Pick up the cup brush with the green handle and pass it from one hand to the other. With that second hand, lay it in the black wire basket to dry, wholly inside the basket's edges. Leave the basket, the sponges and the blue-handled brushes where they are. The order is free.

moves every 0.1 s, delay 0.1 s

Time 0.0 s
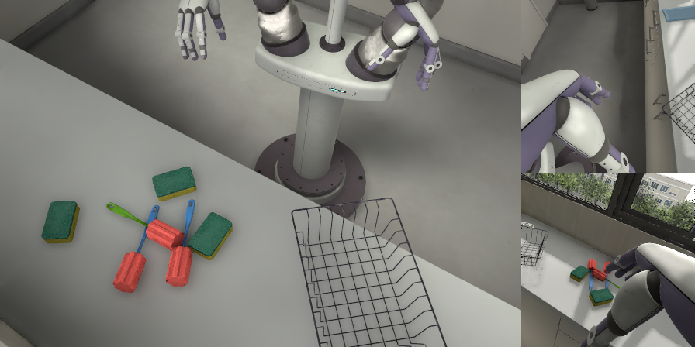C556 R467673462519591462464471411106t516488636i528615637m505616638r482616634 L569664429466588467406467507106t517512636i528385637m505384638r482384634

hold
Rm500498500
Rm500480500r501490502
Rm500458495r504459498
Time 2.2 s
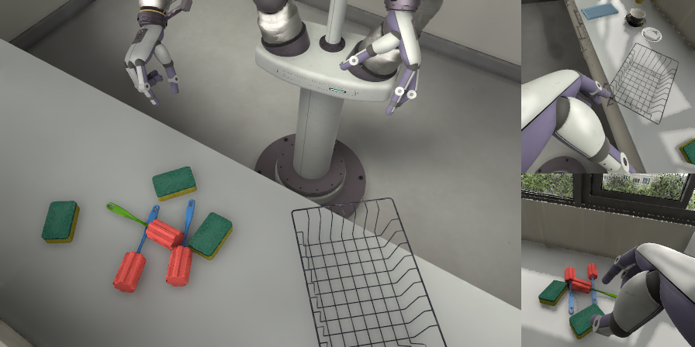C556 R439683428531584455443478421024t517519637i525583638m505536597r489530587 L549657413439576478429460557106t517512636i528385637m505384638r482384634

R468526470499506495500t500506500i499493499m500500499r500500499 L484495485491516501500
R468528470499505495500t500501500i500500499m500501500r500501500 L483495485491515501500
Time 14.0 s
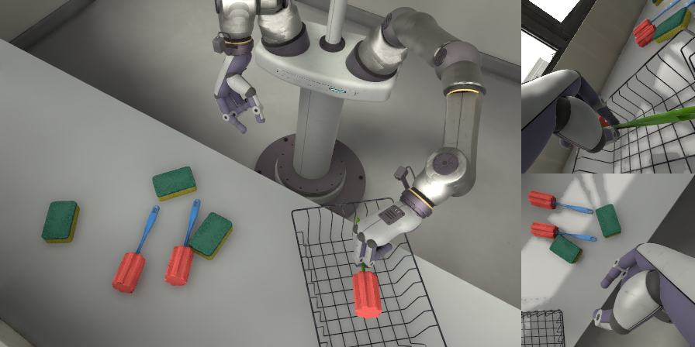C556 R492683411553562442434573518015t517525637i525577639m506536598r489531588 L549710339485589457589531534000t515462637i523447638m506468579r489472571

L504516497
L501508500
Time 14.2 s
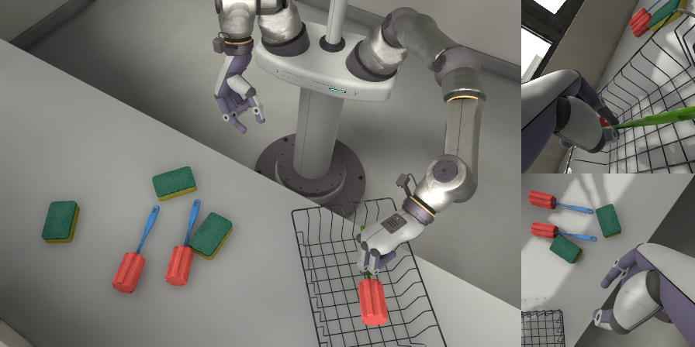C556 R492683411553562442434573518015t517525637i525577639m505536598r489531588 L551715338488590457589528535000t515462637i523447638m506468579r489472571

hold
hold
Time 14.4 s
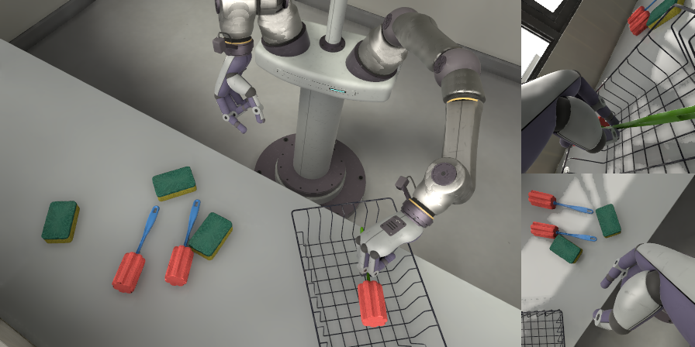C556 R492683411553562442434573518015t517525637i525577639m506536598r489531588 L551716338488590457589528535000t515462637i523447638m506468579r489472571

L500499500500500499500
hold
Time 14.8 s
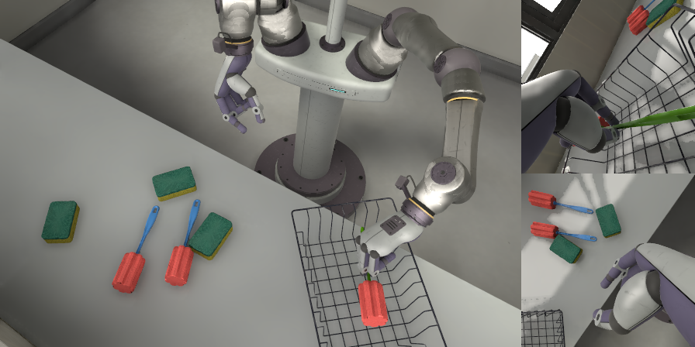C556 R492683411553562442434573518015t517525637i525577639m505536598r489531588 L551716338489590457589528535000t515462637i523447638m506468579r489472571

L501507498501498500500
L503514496503497500500
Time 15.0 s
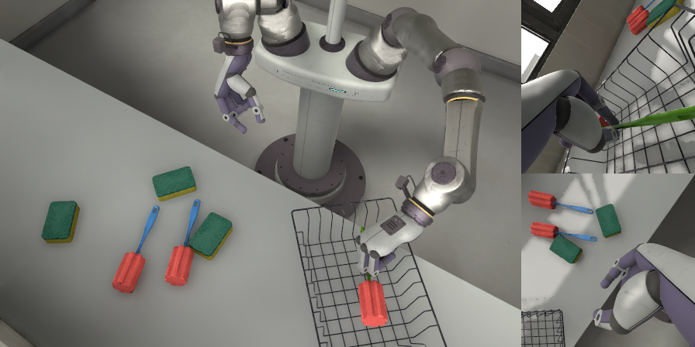C556 R492683411553562442434573518015t517525637i525577639m505536598r489531588 L551716338489590457589528535000t515462637i523447638m506468579r489472571

L504518494504496500500
L505519494503495500500t505489497i499507497
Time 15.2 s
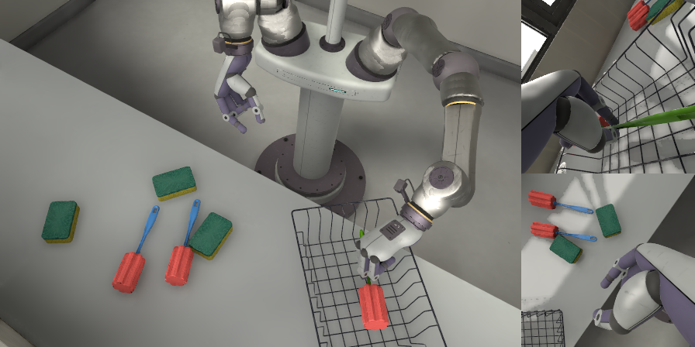C556 R492683411553562442434573518015t517525637i525577639m506536598r489531588 L552720337490591459588527538000t515462637i523447638m505468579r489472571

L504518495502496500500
L502515497502497500500
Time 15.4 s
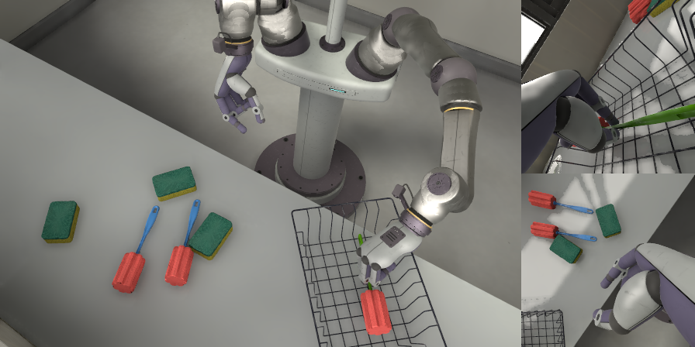C556 R492683411553562442434573518015t517525637i525577639m505536598r489531588 L553724336492592461587526542000t516462637i523446638m506468579r489472571

L501511498
L500508500
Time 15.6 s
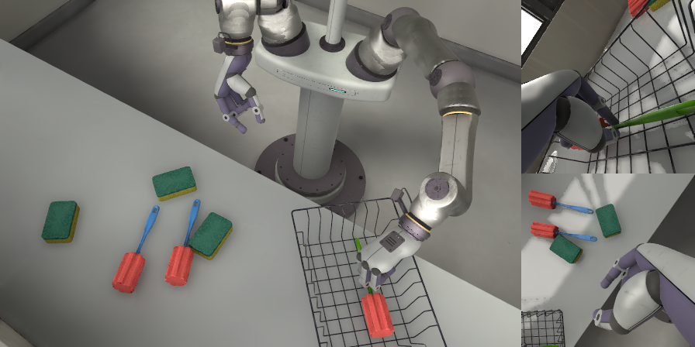C556 R492683411553562442434573518015t517525637i525577639m505536598r489531588 L553727335492592462586525544000t516462637i523446638m506468579r489472571

L500505500
hold
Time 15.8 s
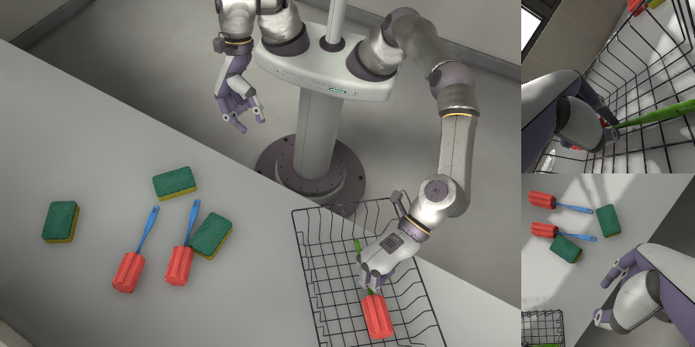C556 R492683411553562442434573518015t517525637i525577639m505536598r489531588 L553729335493592462586525544000t516462637i523446638m506468579r489472571

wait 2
Lt503494499i500504499
L500499500t501500500i500501500
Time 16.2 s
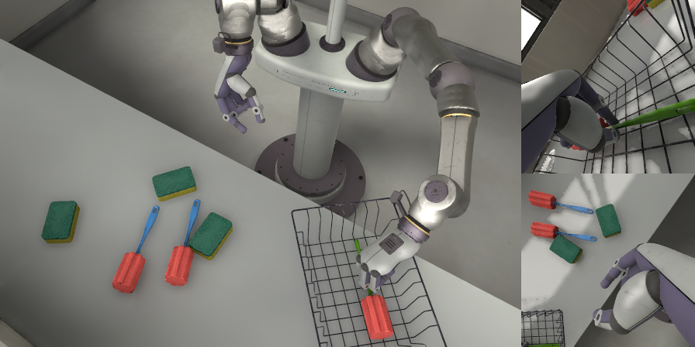C556 R492683411553562442434573518015t517525637i525577639m506536598r489531588 L553729335493592462586525544000t516462637i523446638m506468579r489472571

Lt500501500i500499500
Lt500501500i500498501
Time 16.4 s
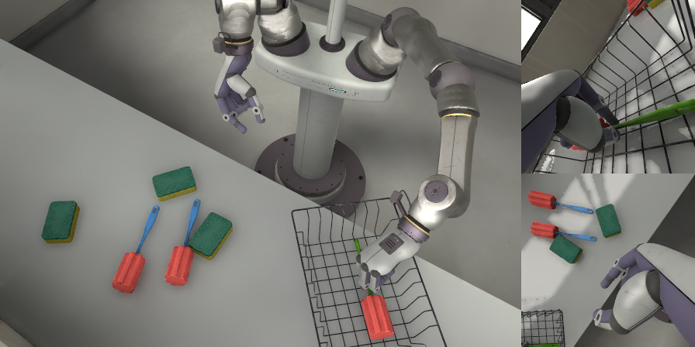C556 R492683411553562442434573518015t517525637i525577639m506536598r489531588 L553729335493592462586525544000t516463637i523446638m506468579r489472571

Lt500501499i500498500
L500499500t500502499i500497500
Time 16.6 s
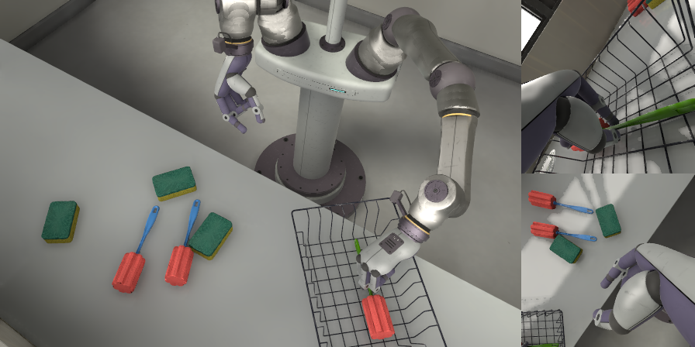C556 R492683411553562442434573518015t517525637i525577639m506536598r489531588 L553729335493592462586525544000t516465637i523445638m506468579r489472571

L500494500t500508500i501487500m500499508r500500507
L500488501499500501500t501512501i502482500m500498513r500499510
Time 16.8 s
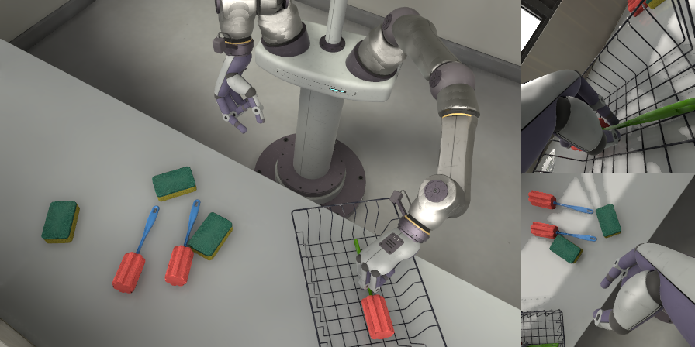C556 R492683411553562442434573518015t517525637i525577639m505536598r489531588 L553728335493592462586525544000t516465636i523444639m505468579r489472571

L499478504498501501500i502484499m500498513r500498510
L499469507497501502500t501504500i501492499m500497510r500498510
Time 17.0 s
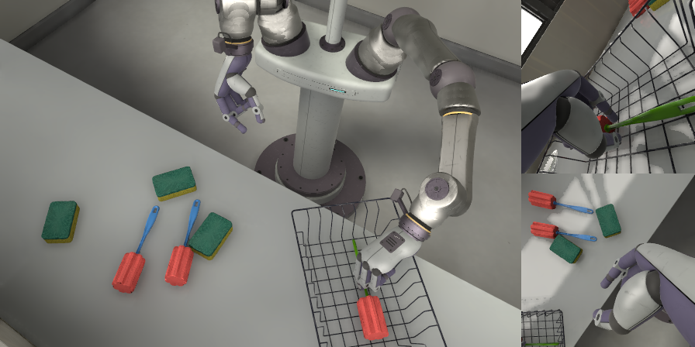C556 R492683411553562442434573518015t517525637i525577639m505536598r489531588 L553726335492592461586526544005t516472637i524433639m506467586r489472577

L500461512495501502500t500499500m500498507
L502457517493501503500t500497500m500498505r500499505
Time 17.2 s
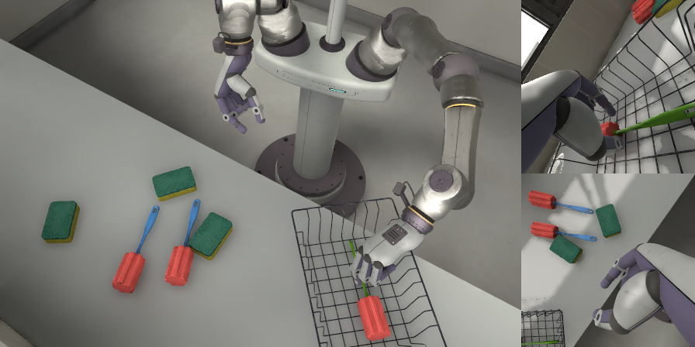C556 R492683411553562442434573518015t517525637i525577639m506536598r489531588 L553719337491591459586528543014t517476637i525425638m506466593r489470583

L503455522492501503500
L505458525492500502500
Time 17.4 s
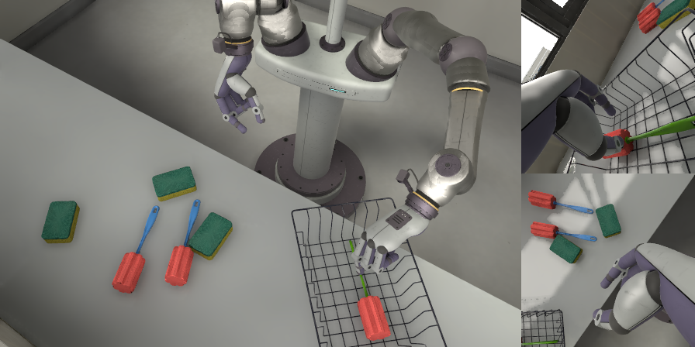C556 R492683411553562442434573518015t517525637i525577639m505536598r489531588 L553710340488589455586532541014t517475637i525425638m506464597r489470587

L507465525493499501500r500500501
L509472525494499501500
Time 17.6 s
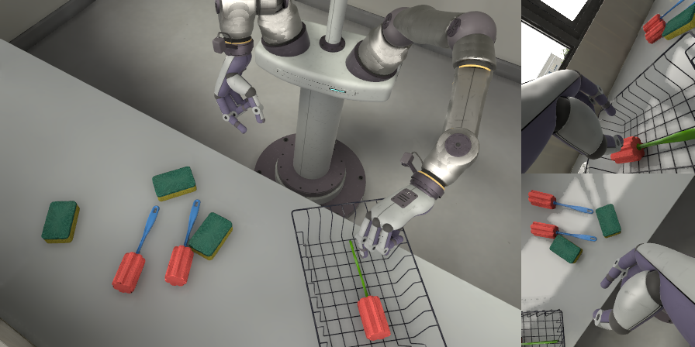C556 R492683411553562442434573518015t517525637i525577639m506536598r489531588 L554701345487585450585536539013t517473637i525425638m505464598r489469588

L508482521496499500500
L506488516
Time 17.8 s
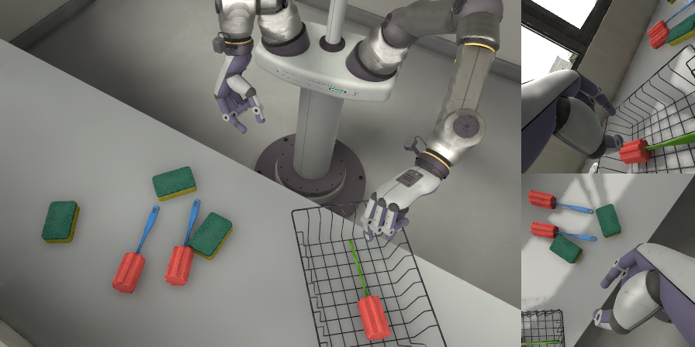C556 R492683411553562442434573518015t517525637i525577639m505536598r489531588 L556695350487583446584538538013t517473637i525425638m505464598r489469588

L503495508
L501499503
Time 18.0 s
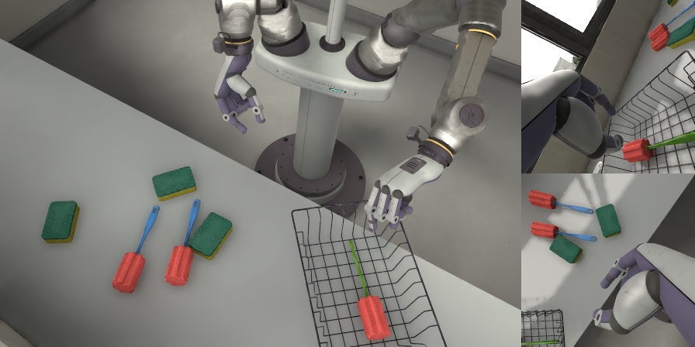C556 R492683411553562442434573518015t517525637i525577639m505536598r489531588 L558692354487582444584538538013t517473637i525425638m506464598r489469588

L500501500500500500500
hold
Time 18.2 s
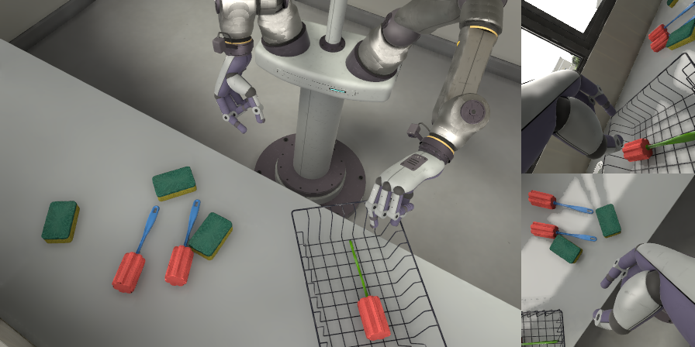C556 R492683411553562442434573518015t517525637i525577639m505536598r489531588 L558692355488582445584538538013t517473637i525425638m506464598r489469588

L500500500
hold
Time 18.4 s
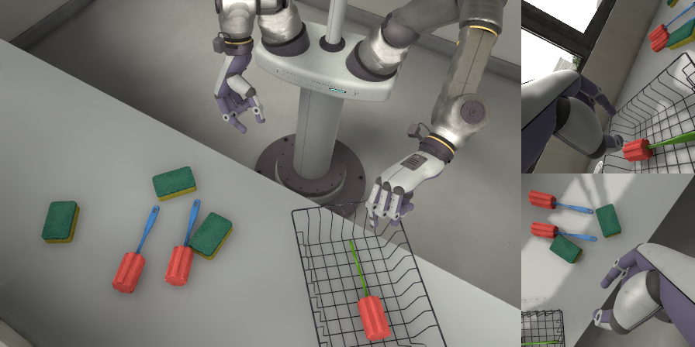C556 R492683411553562442434573518015t517525637i525577639m505536598r489531588 L558692355487582444584538538013t517473637i525425638m505464598r489469588

hold
hold
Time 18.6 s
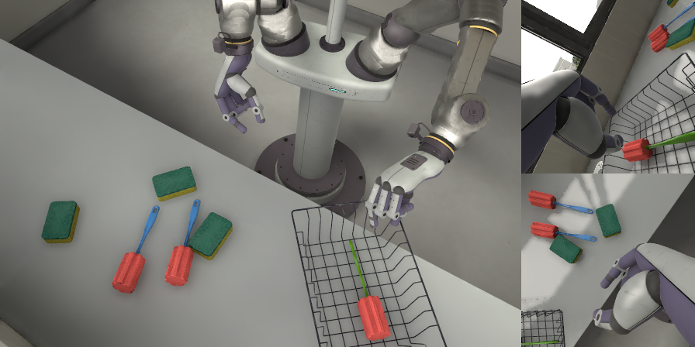C556 R492683411553562442434573518015t517525637i525577639m506536598r489531588 L558691355487582444584538538013t517473637i525425638m506464598r489469588

hold
hold
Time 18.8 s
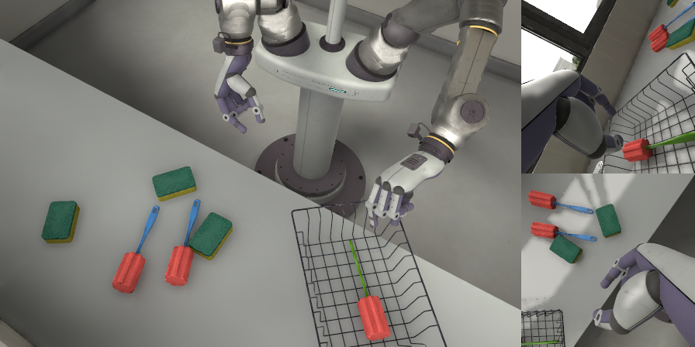C556 R492683411553562442434573518015t517525637i525577639m506536598r489531588 L558691355487582444584538538013t517473637i525425638m506464598r489469588

hold
hold
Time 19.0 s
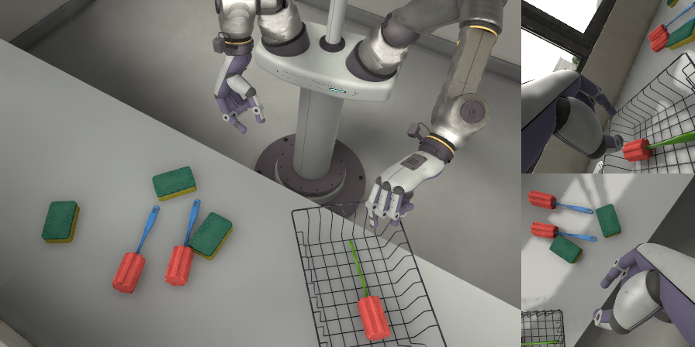C556 R492683411553562442434573518015t517525637i525577639m506536598r489531588 L558691355487582444584538538013t517473637i525425638m506464598r489469588

done
